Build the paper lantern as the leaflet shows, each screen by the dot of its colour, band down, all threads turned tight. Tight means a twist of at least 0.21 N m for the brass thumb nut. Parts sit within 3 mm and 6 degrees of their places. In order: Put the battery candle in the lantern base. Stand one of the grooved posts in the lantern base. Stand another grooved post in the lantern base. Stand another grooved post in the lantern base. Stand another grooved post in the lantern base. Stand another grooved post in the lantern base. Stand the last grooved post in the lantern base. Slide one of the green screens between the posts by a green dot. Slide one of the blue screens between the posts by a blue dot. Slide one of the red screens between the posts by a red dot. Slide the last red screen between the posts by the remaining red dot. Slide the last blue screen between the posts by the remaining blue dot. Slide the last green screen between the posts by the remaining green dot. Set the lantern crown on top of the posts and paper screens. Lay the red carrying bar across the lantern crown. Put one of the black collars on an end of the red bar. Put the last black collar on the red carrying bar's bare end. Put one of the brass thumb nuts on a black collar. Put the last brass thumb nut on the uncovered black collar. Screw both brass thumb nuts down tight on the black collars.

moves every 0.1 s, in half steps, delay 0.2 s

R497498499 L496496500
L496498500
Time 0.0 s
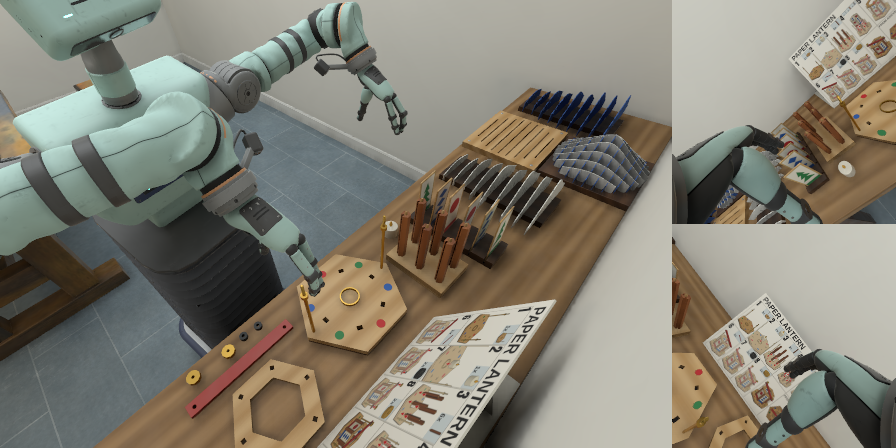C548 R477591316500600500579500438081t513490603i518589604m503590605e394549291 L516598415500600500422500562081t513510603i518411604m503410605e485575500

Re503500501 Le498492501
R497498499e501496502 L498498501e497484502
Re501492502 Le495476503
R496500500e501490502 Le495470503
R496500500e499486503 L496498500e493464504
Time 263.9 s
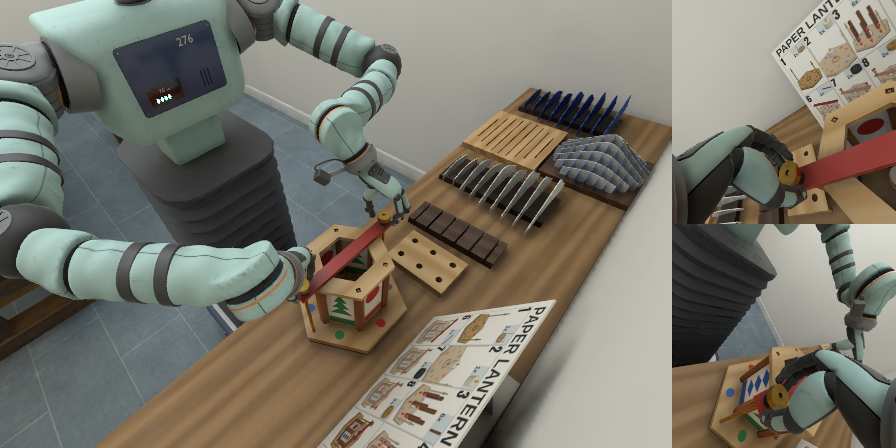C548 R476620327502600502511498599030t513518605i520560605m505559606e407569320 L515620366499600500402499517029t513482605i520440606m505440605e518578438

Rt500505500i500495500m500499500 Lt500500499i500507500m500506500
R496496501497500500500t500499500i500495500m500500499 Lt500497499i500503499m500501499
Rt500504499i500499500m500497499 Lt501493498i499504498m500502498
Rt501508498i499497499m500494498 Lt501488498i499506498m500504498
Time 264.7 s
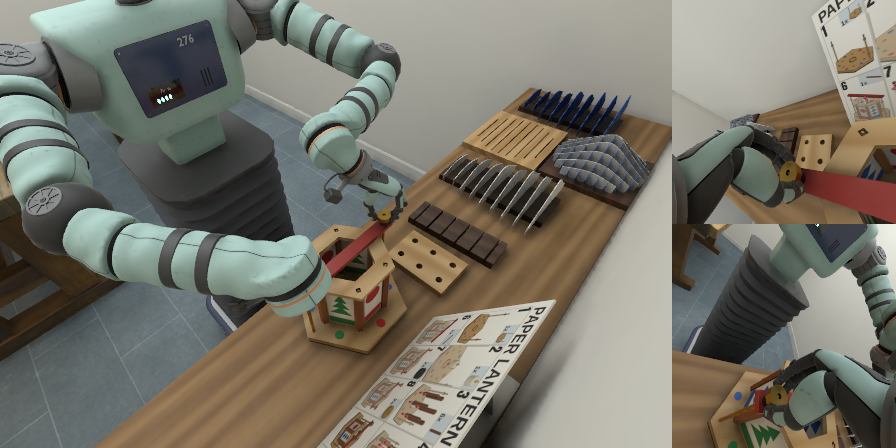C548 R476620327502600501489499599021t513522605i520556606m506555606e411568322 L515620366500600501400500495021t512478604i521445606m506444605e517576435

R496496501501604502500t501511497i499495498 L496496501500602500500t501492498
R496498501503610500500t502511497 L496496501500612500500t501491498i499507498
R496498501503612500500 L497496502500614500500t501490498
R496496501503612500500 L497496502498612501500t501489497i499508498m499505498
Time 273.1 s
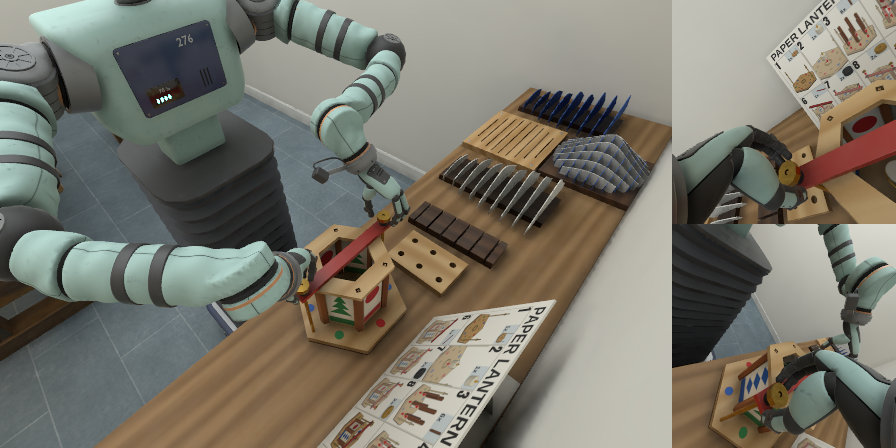C548 R476621327502600502518498598030t512518605i520561605m506561606e406569320 L515621366499600499403499523031t513482605i520439605m506439606e520574438

Rt500505500i500496500m500499500 Lt500495500i500505500m499500500
Rt500499500i500496500 Lt500500499i500505500
R496496501498500501500t500504499i499500500m500497499 L497496502502500499500t500498499i500501500m500503499
Rt501508498i499498499m500494498 Lt500494499i500503499m500506499
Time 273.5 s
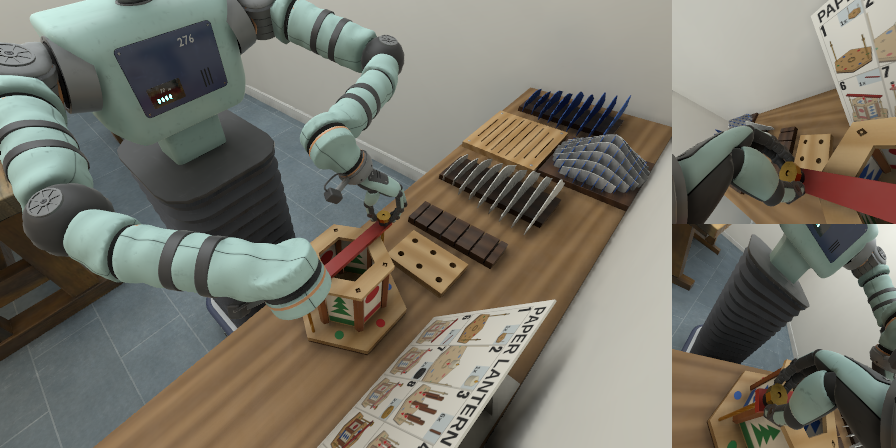C548 R476620327503600502489499599023t512522605i520557605m505557606e411568323 L515620365500600500400500495023t513479605i520444606m505442606e518571434

Lt500492499
Rt501508498i500497499 Li499504499m500504499
L496498501500502500500t501492498i499504499
R496498501500526500500 L496498501500526500500t501491498m500504498
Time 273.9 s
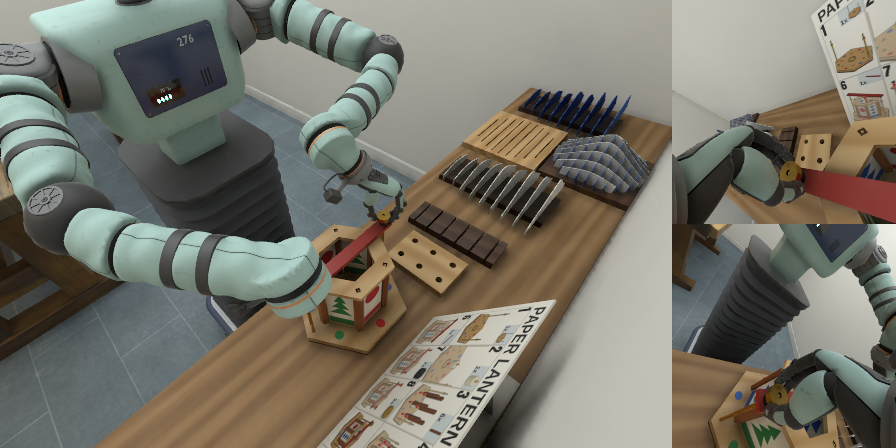C548 R476620327502600501489499599021t512523605i520557605m506556606e411568323 L515620366500600500400500495022t513479605i520444606m505444606e518571434

R496498501500568500500t501508498i500496499m500494498 L497498502500566500500
R496496501501596502500 L497498502500596500500t501491498i499505498m500505498
R496496501503606500500t502509498 L497498502500608500500t501490497i499506498m500505498
R496498501503608500500t503510497m499494498 L498498501498610501500t501489497m500506498
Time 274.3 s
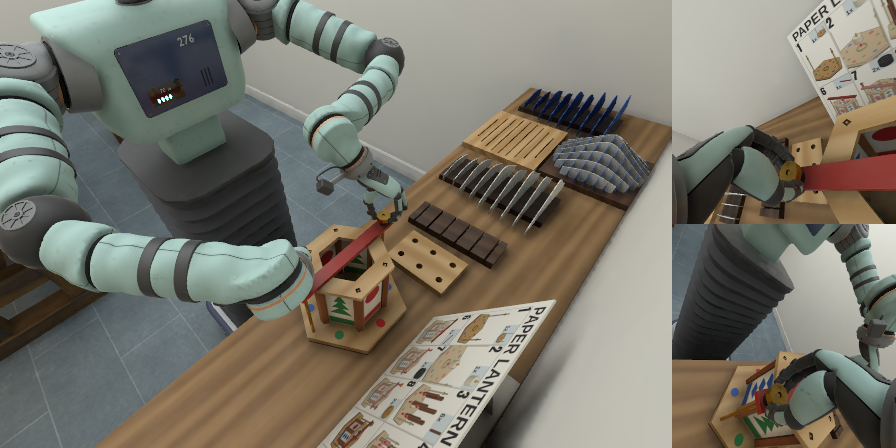C548 R476621327501600500531500595020t511523604i520557605m506556605e400570316 L515620366500600501407500536021t513478605i520444605m505444605e521576444

R496498501503608500500t503511497i499496499 L497496500498610501500
R496498501502608499500 L497496500498608501500
R497496502503606498500 L498498501498606501500
R497496502503604498500i499495499m500494498 L498498501498606501500
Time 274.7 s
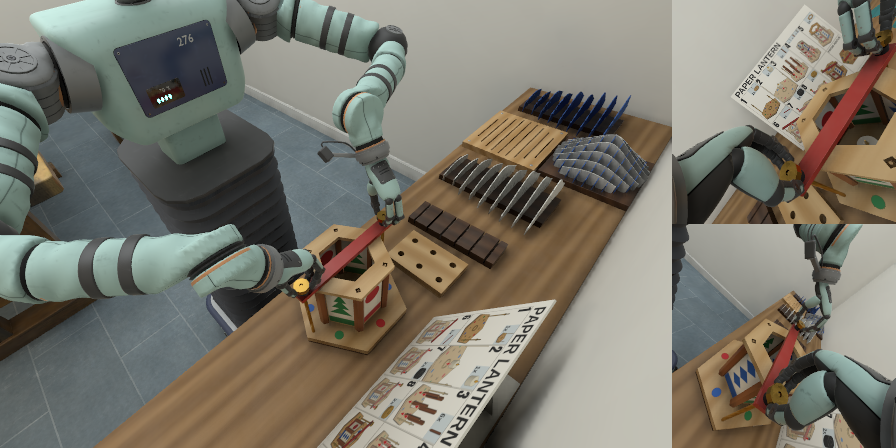C548 R476621327500600500590500543020t512524604i520557605m505555605e383567310 L515620366500600501463499593021t513478604i520444605m505444605e525573459

R498496504503604500500 L497496500500606500500
R500496503502608499500 L497496500499608498500
R500496503502610499500 L497496500498610501500
R500496503502608499500 L497496500498610501500
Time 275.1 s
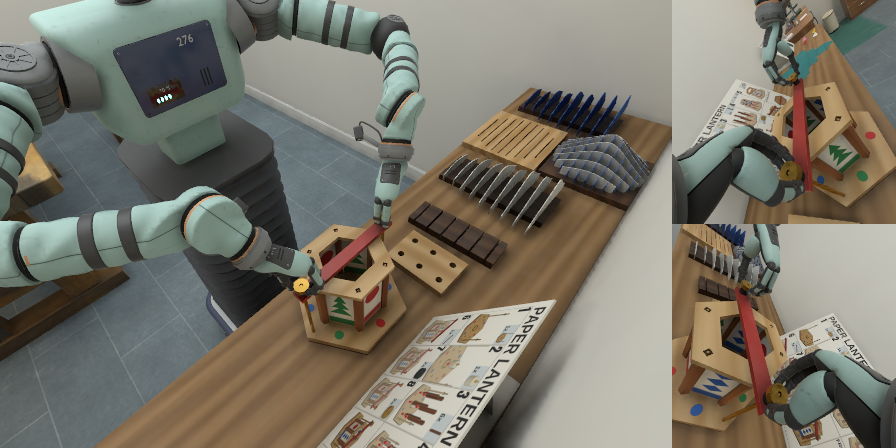C548 R475621327501600501594500466020t512524604i520557605m505555605e383566310 L515620366501600501541499591021t514478604i520445605m505445605e525571458

R500496500500608500500 L497496500500610500500t499489497m500504499
R500496500500588500500t502506499i500498500m500497499 L497496500500588500500t499494499i500503500m500502500
R500494500497544500500t500501500i500501500m500501500 L496496501500546500500t500499500i500501500m500501500
Rt501500500 L496496501t500501500i500499500m500499500
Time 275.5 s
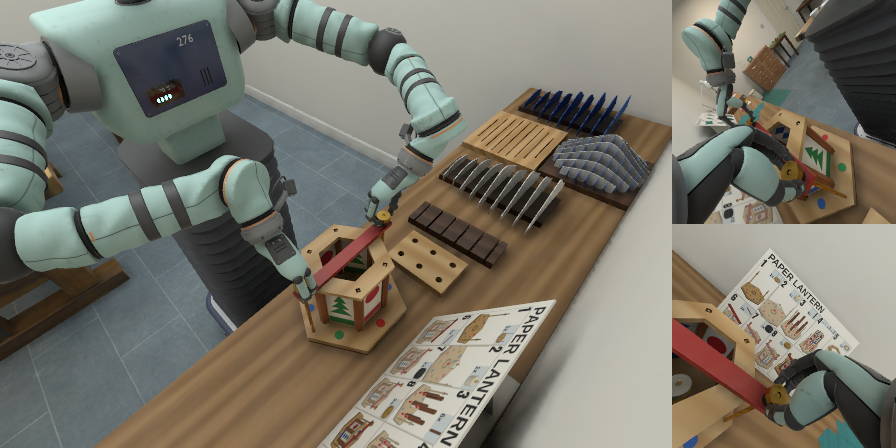C548 R476621327502600502551501414020t512523604i520556605m505554605e393568313 L515620366500600500590500544021t514478604i520445605m505445605e523573446

R498496501500500500500t501500500i500503500m500502500 L496496501500500497500t500502500m500498500
R498496501500498500500t501499499i500503500m500503500 Lt499502500i500498500m500497500
R498496501500496500500t501498499i500504500m500503500 L497498502502498499500t499502500i500497500m500497500
R498498501500478500500t501495500i500505500m500507500 L498498501502478499500t499504500i500494500m500494500
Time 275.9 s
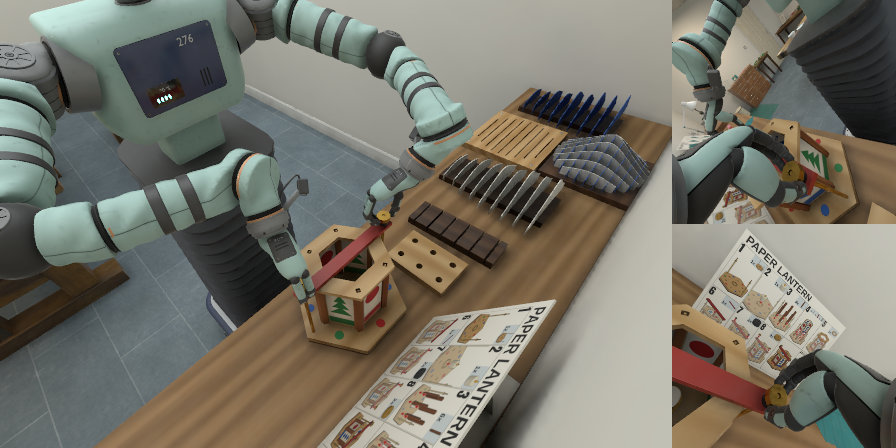C548 R476621327502600501542500409024t511521605i520558605m505556605e398568315 L515620365500600500594500534025t515481605i520443605m505444605e521572441

R498498501499442498500t501495500i500503500 L498498501500440500500
R497498502499412498500 L498498504500410500500t499502500m500496500
R495496504497396500500 L498498504500396500500
R495496504499392498500 L497496502499392498500
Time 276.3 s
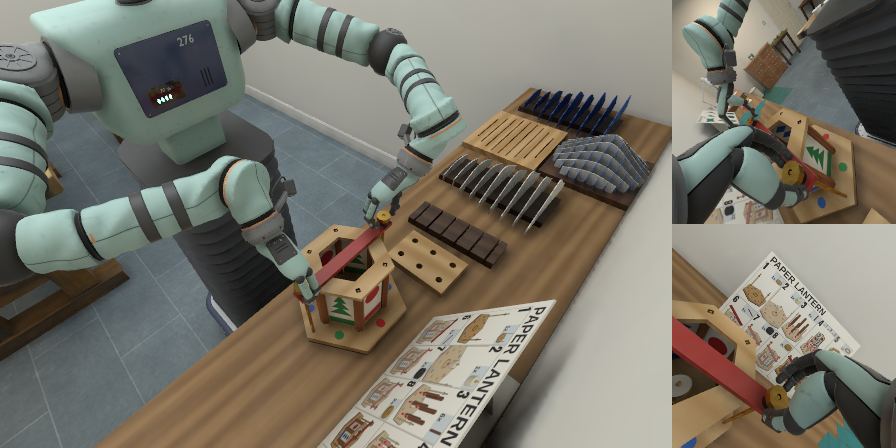C548 R476621327501600501573500432034t512516604i520563605m505563605e389569312 L515621365500600501573499568034t513485605i520438605m505438605e524573451

R497498500499392498500 L497496502499392498500
R498498497499392498500 L497498502498394501500
R500496497500396497500 L497498500498396501500
R502496499500396497500 L500498500499394498500
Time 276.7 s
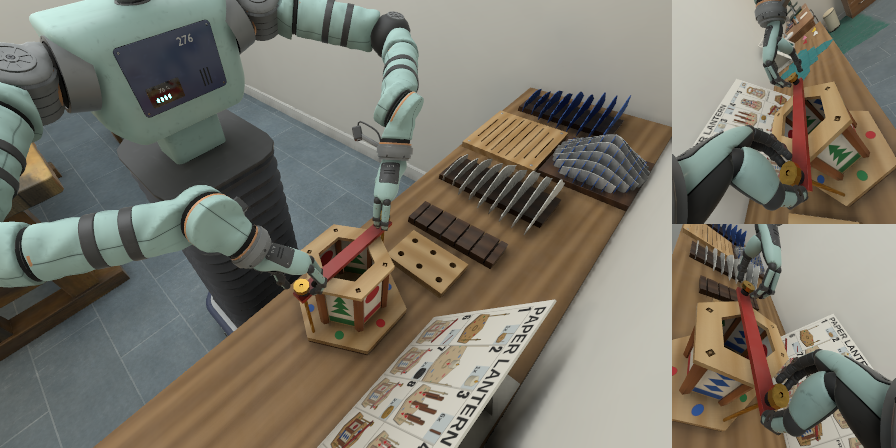C548 R475621327500600500600500506035t513515604i520563605m505564605e381565309 L514621366500600501501499600035t513485605i520437605m505437605e526569461

R500496500500394497500 L500496500499392498500
R500496503500392497500 L500496500499392498500
R498496504500392497500 L500496500500392497500
R498496504499392498500t500504501i500496501m500496500 L498496501500390497500t500494500i500505500m500505500
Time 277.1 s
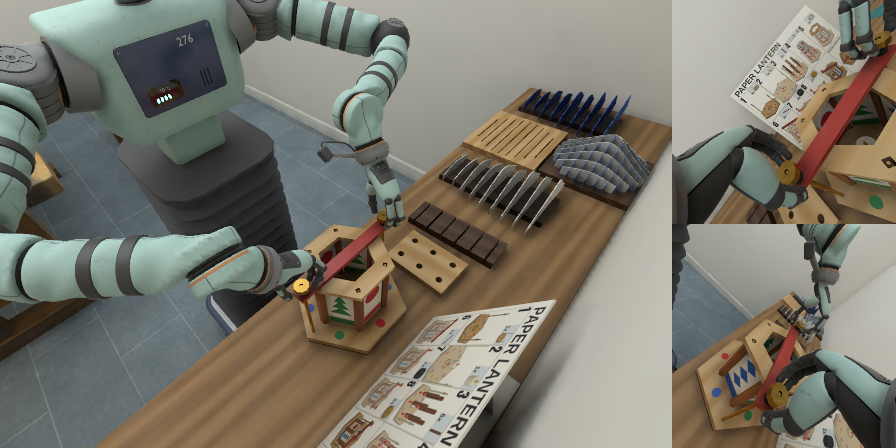C548 R476621327501600501566498575035t512515604i520563605m505564605e390569312 L514621366499600500429499571035t513485605i520437605m505437605e524572453

R500496503496392498500t500505501m500495500 L498496501500390497500t500493500
R500496503496408498500i500495500m500495500 L500496503503408498500i500505500m500505500
R498496504497450500500t500505500i500493500m500495500 L500494503503452498500t500494500i500505500m500505500
Rt500506500i500493500m500495500 L497494502502486499500t500495500i500505500m500505500
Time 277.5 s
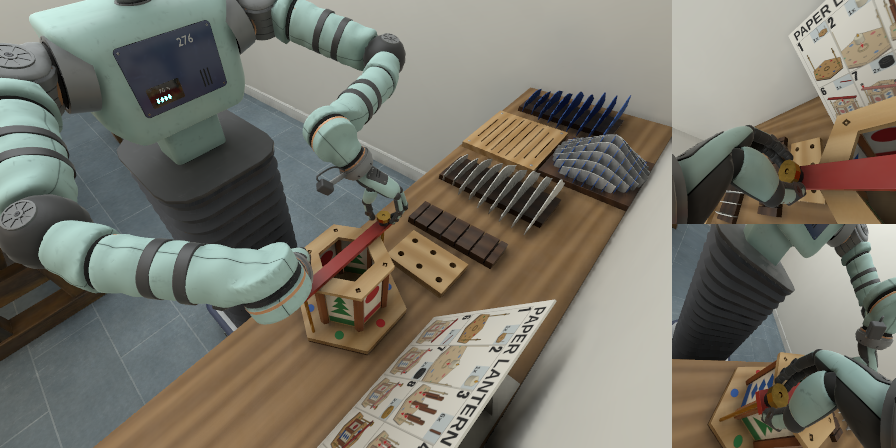C548 R476621327503600502495498600027t513519605i520559606m505559605e409569322 L515621366500600500400500501025t513479605i520442605m505442605e519572435

Rt500506500i500499500m501495500 Lt500500499i500505500m500503500
Rt500502499i499497499m500499499 Lt500496499i500502499m500502499
Rt501506498i499495499m500498499 Lt500492498i499504499m500505498
R496496501498502501500t501509497i499494498m500497498 Lt500488497i499505498m500506497
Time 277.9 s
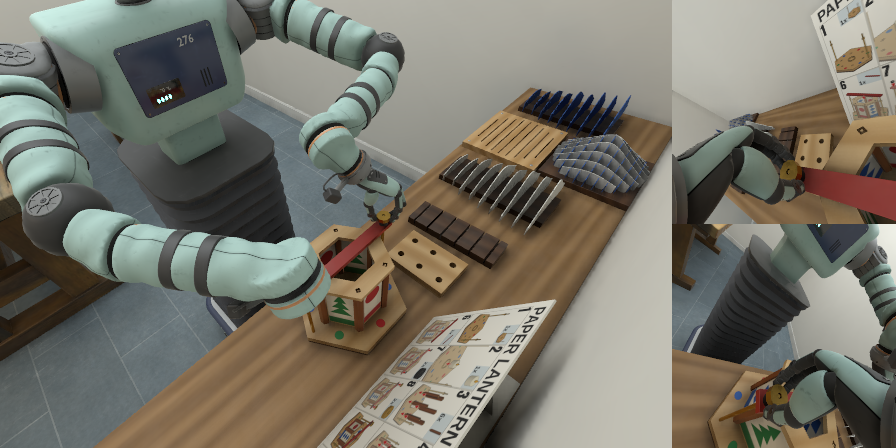C548 R476621327503600501488499599022t512521605i520556606m505556606e411568323 L515620366500600500400500495022t513478605i520444606m505443606e519570434

R496496501498518501500t501508498 L497498502500518500500
R497496502501558502500 L497498502500560500500t500489497i499507498m499507497e514522547
R497496502503592500500t501508498i499494499m500495499 L497496502500592500500
R497496500502606499500t501510498 L497496502500606500500
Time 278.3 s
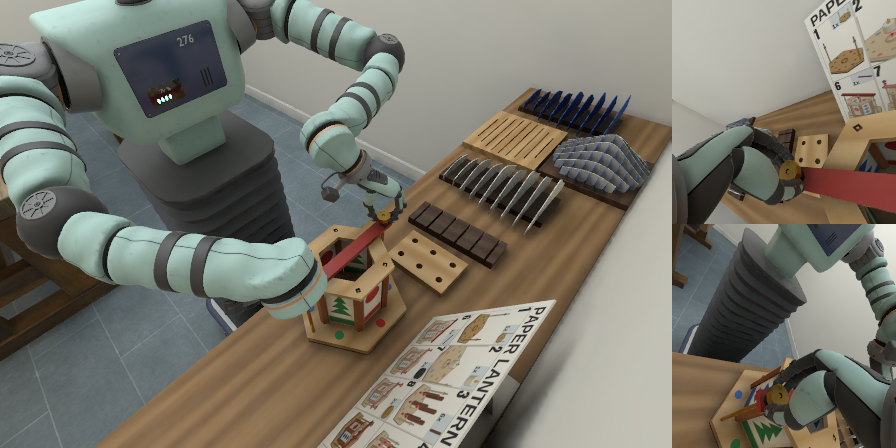C548 R476621327502600501500499600021t512523604i520556605m505557605e410568322 L515621366500600500400500506020t513477604i520444605m506444605e519571435

R497496500502610499500t502511497i499493498m500495498 L497498502500610500500
R497496500503610500500 L498498501498612501500
R497498500503610500500 L498496501498610501500
R497496500503608500500m499494498 L498498501498608501500
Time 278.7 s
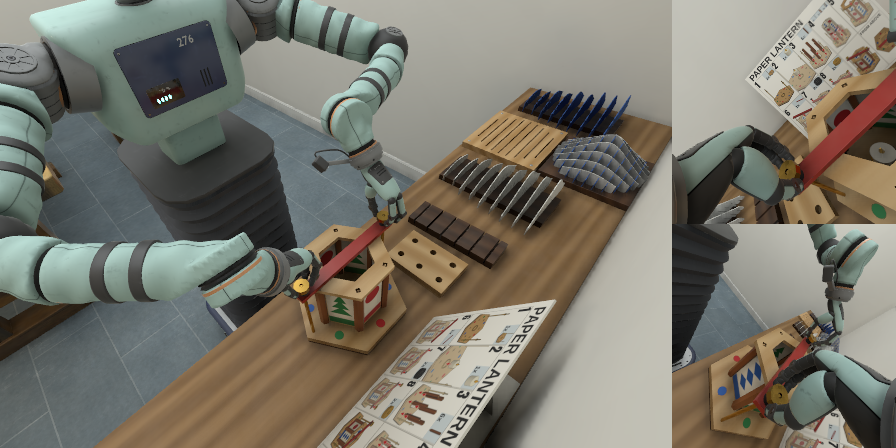C548 R476621327501600500578499563020t512523604i520555606m506557605e386569311 L514621366500600501442499582020t513476604i520445605m505444605e525573456

R496496501503604498500 L498498501498606501500
R497496502502602499500 L500496500498604501500
R498496501502604499500 L500496500498604501500
R498496501502608499500 L499496498500606503500
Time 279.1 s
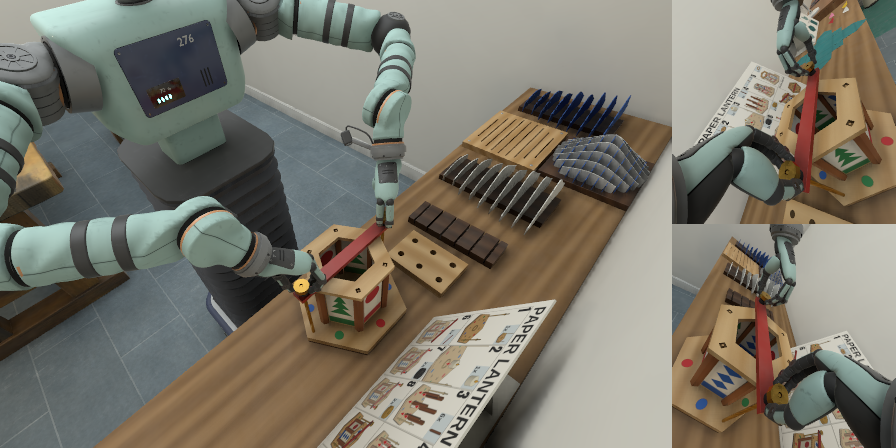C548 R476621327500600501599500490020t513523604i521556605m505557605e382565309 L515621366501600501519499598020t513477604i520445605m504444605e526569460

R497496500502610499500 L497496500501610502500
R499496498500610500500 L497496500500610500500
R499494498500600500500t501507499i499495499m500496499 L496496498498600501500t499492498i499504499m501504499
R498494501498558501500t500503500i500499500m500499500 L496494498500560503500t500498500i500501500m500501500
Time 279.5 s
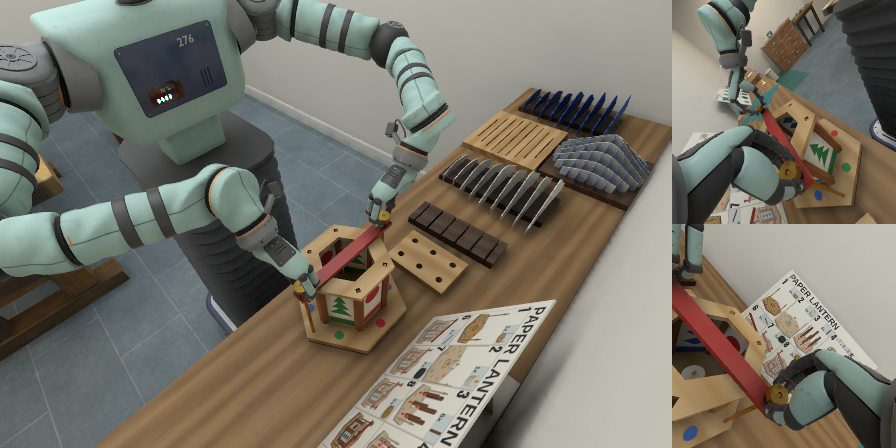C548 R476621327502600502560501420020t513523604i520555605m505556605e393568313 L515621366501600500584499554020t514477604i520445605m505444605e523571447

Rt500501500i500502500m500502500 Lt500501500i500499500m500499500
R496496501500500500500t500500499i500503500m500503500 L494496499502500499500t499501500i500499500m499498500
R496496501499496498500t500499499i500503500m500503500 Lt499501500i500498500m500498500
Rt500499499i500503500m500503500 L496496501500496500500t499502500i500497500m500497500
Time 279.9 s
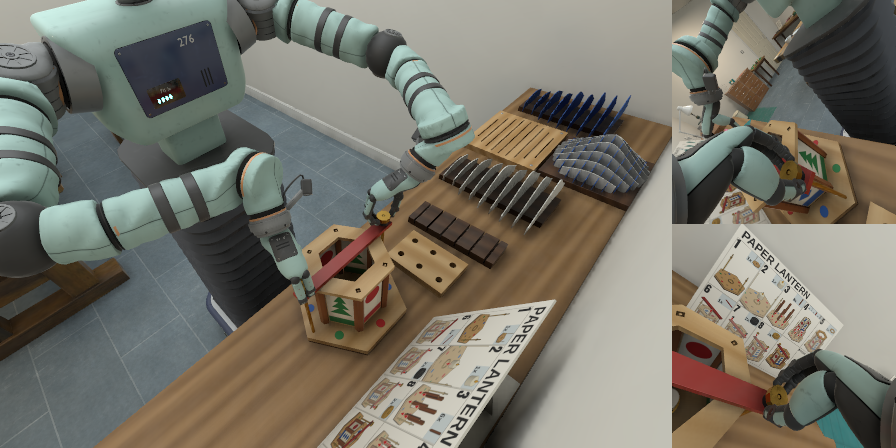C548 R476621327502600501539500408024t513521605i521557605m505557605e399568315 L515621366500600500595500531023t515479605i520444605m505443605e521571441

R497498500500488500500t500495500i500506500m500505500 L497496500500488500500t499505500i500494500m500494500
R498498501500452500500m500504500 L498498501502452499500t498505499m500495500
R498498501500416500500 L498498501502416499500i500496500m501497500
R497496502499398498500 L497496502499398498500t499501500
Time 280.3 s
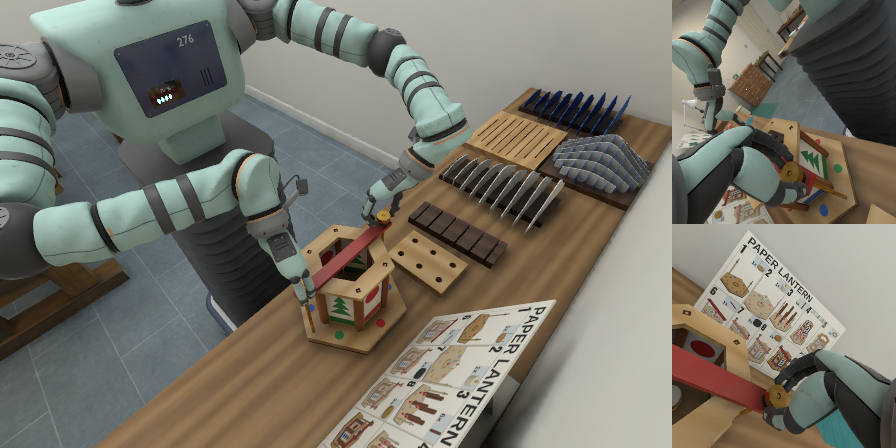C548 R476621327502600501553500415032t512517604i521562605m505562605e395569314 L515621366500600501588499547033t514484605i520439605m505438605e523572445

R496496501498392497500e438482479 L498496504499392498500
R496496501499390498500 L498498504497390500500
R497496500499390498500 L497498502497392500500
R500496497500394497500 L497498500498394501500
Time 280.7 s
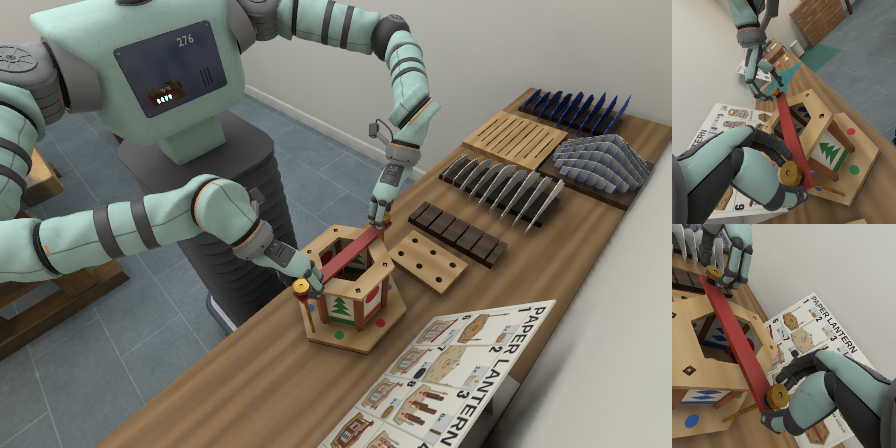C548 R475621327500600501598500478035t512516604i521563605m505563605e382565310 L515621366501600501528498596035t513485605i520437605m505437605e526568459

R502496496500396497500 L499498498498396501500
R502494499500394497500 L499496498499394498500
R500494503500392497500 L500496500500390497500
R498496504500392497500 L500496500500388497500
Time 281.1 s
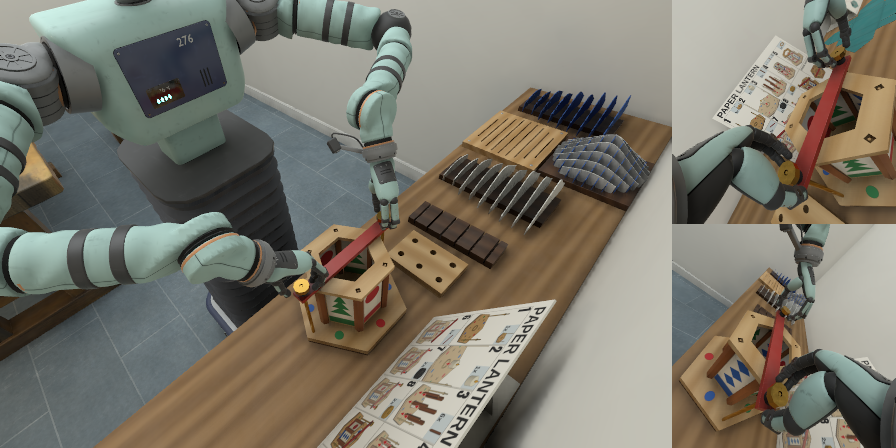C548 R475621327500600500583499555035t512516604i521564605m505563605e385566310 L514621366499600501452499587035t513485605i520437605m506437605e526569457

R498496504499392498500t500503500i499497500m500498500 L498496501500390497500t500496500i500503500m500503500
R500496503499390498500t500505500i499494500m500495500 L500496503500390497500t500494500i500505500m500505500
R500496503496398498500 L500496503500398497500i500505500
R498496504497436500500t500504500i500494500m500495500 L498496501502436496500t500495500i500505500m500505500
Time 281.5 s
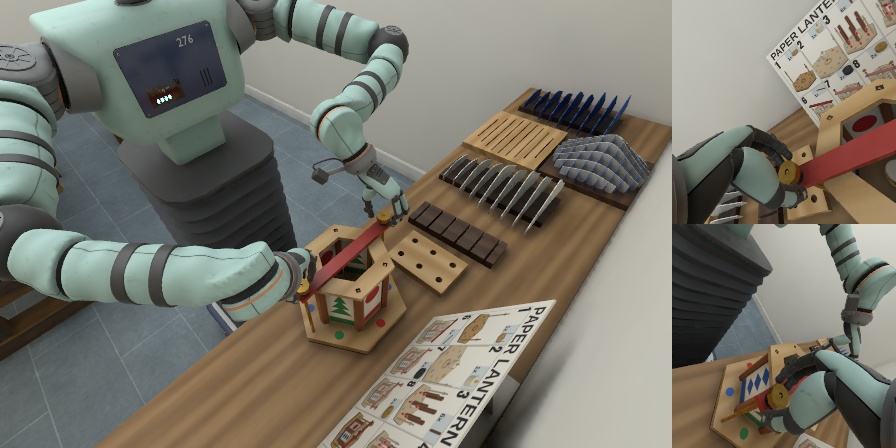C548 R476621327502600502516498599031t513518604i520561605m505561605e404569318 L514621366499600499403499523030t513482605i520439605m506440605e521571440

Rt500503500i500494500m501495500 Lt500495500i500505500m500499500
Rt500503500i500499500m501495500 Lt499500500i500506500m500499500
R496496501497500500500t500499500i500498499m501500500 L497494502501500502500t500497499i499502499m500502499
Rt501504499i500497499m500499499 L497496502t500493498i499504499m500505499
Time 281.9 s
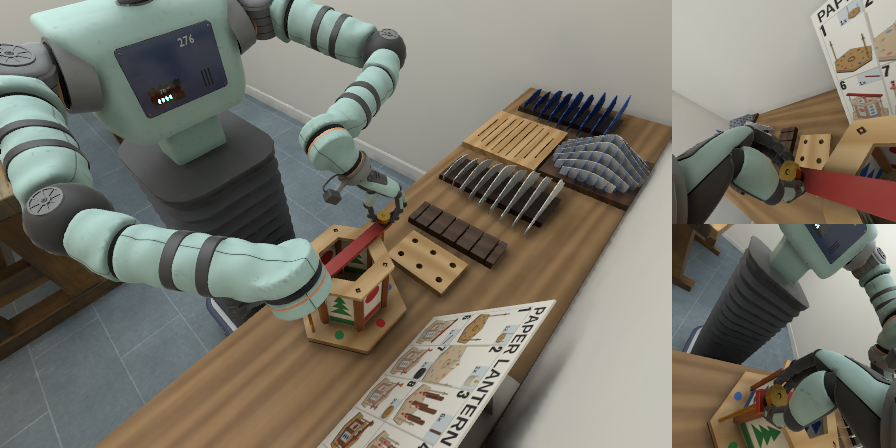C548 R476620327502600502488498599023t513521604i520556606m506556606e411568323 L515621366501600500400501495024t513478605i521443606m506441605e519568433

Rt501508498i500494498m499497498 Lt501491498i499504498m500505499
Rt501510498i499493499m499495498 Lt501493498
R496496501500502500500i499493498
R496496501500510500500i499493498 L497496500500510500500i499505499
R496496501500546500500m500495499 L496496501500546500500
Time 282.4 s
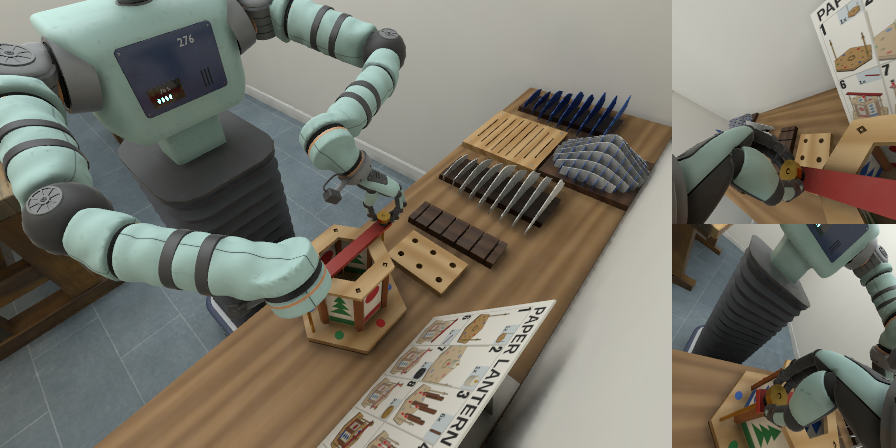C548 R476621327502600501488499599021t513523604i520556606m505556605e411568322 L515621366500600500400500495021t513477604i520443605m506443605e519568433

R496496501501584502500t501509498 L497496502500584500500e520526568
R496496501503602500500 L497496502500604500500t501493499
R497496500503606500500 L496498501500608500500t500491498i499506499m500504499
R497496500503608500500 L496498501498610501500i499507498m500505498
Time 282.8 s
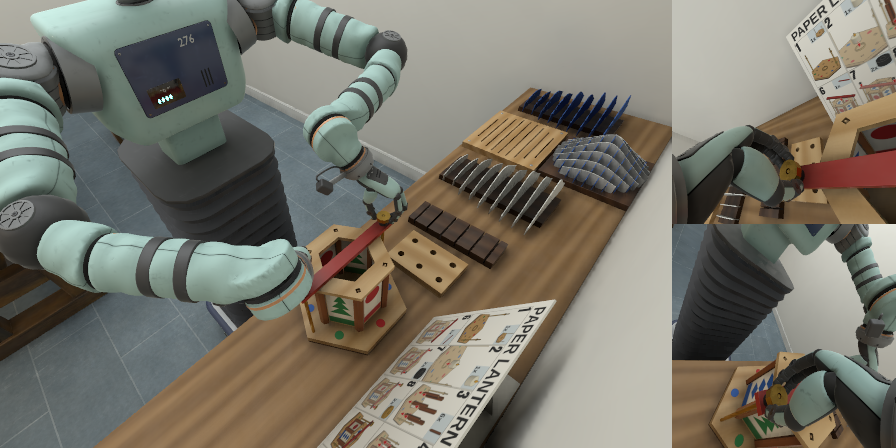C548 R476621327501600500531499595020t511523604i520555605m505555605e397570315 L515621366500600501407499537021t513477604i520443605m505443605e523572446

R497498500502608499500 L497496500498610501500
R497498500502606499500 L496498501500608500500
R496496501503604498500 L497498502501606502500
R494496502504602499500e490494497 L497496500500606503500
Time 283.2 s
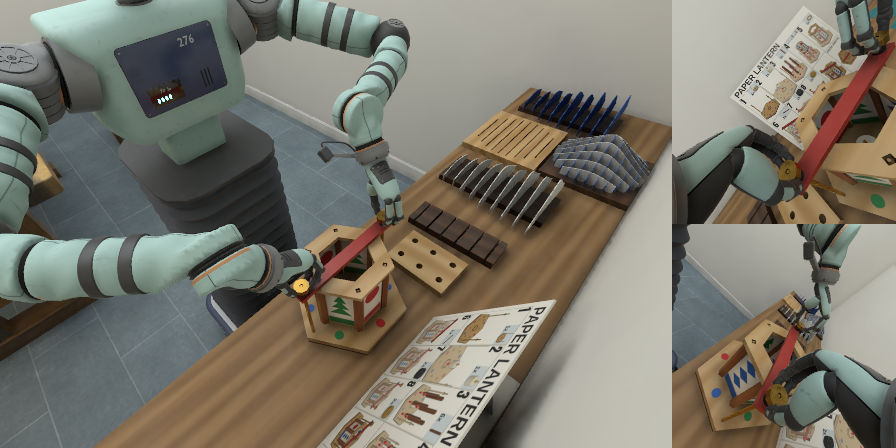C548 R476621327500600500590500544020t511523604i521556605m505555605e383565310 L515621366500600501464499593021t512477604i520444605m505443605e526570460

R497496502504602499500 L497496500498604501500
R498496501502606499500t503508498i498492498 L497496500498606501500t502490498m500504499
R498496501500608500500 L497496500500608500500
R498496501500608500500 L496496501498610501500
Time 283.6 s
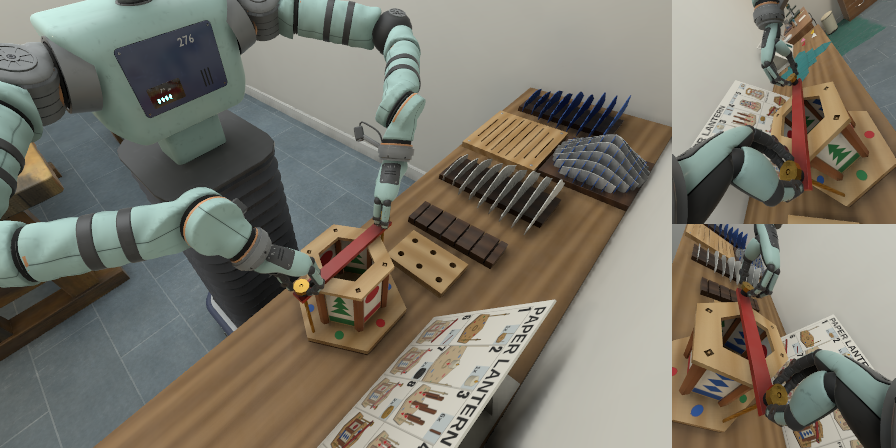C548 R476621327501600502595500469020t511523604i521556605m505555605e384566310 L515621366501600501540499591021t513477604i520444605m505444604e526569457

R498496501500606500500t502508499i499494499m500497499 L496496501500608500500t501491498i499505499m500503499
R497496502498570501500t501504499i500498499m500499499 L494496499500574500500t500496499i500502500m500501500
R497496502498526501500t500501500i500501500m500501500 Lt499500500i500499500m500499500
Rt501500500i500502500m500502500 Lt499501500i500499500m500498500
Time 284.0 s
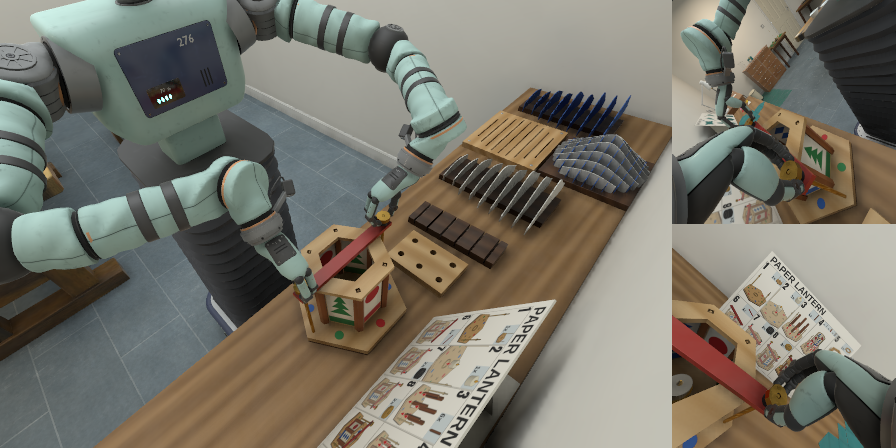C548 R476621327502600502547500412021t512521604i520555605m505554605e397568315 L515621366500600500593500537021t514478605i520444605m505444605e522571441

R496496501500498500500t501499500i500503500m500502500 L495496504502498499500t499501500i500498500m500497500
R497496500500496500500t501498500i500503500m500503500 L497496502502496499500t499501500i500497500m500497500
R498496501500494500500t500496500i500504500m500505500 L498498501502494499500t500504500i500495500m500495500
R498498501500466500500t500495500i500505500m500506500 L498498501502464499500t500505499
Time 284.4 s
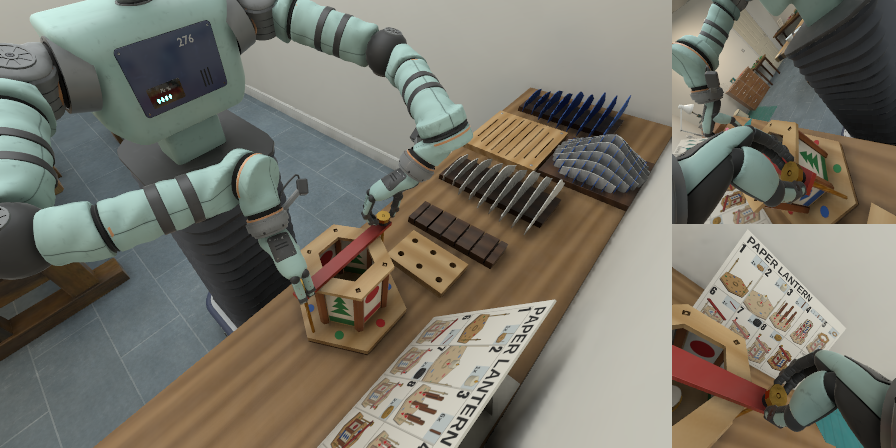C548 R475620327502600501543500410024t512520605i520558605m505557605e397568315 L514621366500600500595500533026t513481605i520442605m505442605e522571441

R498498501499426498500e446496479 L498498501500424497500i500497500
R497496502499402498500t501498500 L497496502499402498500t500501500
R495496504497394500500 L498496504499394498500i500499500
R496498501499394498500 L497498502499394498500
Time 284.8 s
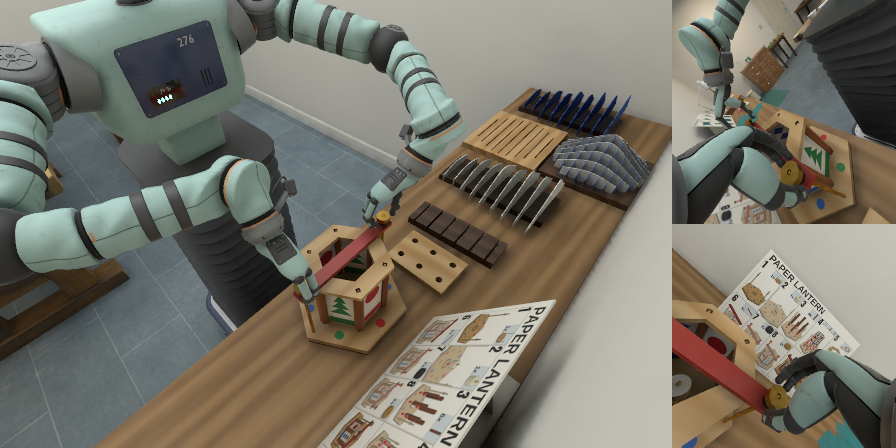C548 R476621327501600502573500431034t512516604i520563605m505563605e388567311 L515621366501600501575498566035t513485604i520438605m505438605e525570453

R497498500500396497500 L496498501497396500500m500499501
R500498497500398497500 L497496500498396501500
R499496496499398498500 L500496500498396501500
R500496497499398496500 L500496500497394500500
